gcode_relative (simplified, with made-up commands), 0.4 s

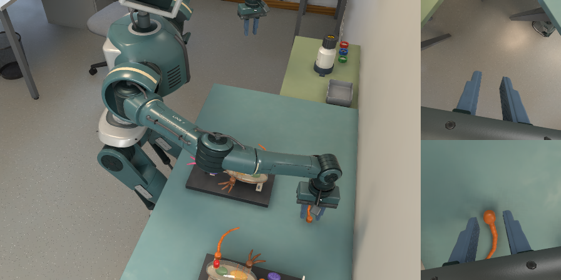R 600 -343 35, -3 -1 -100, -100 -4 3, 34. L 329 441 172, 0 -1 -100, -89 -47 0, 27. Base. Camera 421 -1053 1014, -12 70 -71, 98 18 1

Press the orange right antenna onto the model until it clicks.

T1 G91 G1 X1.8 Y1.4 Z-10.6 A0.2 B-0.6 C0.3 S33.7
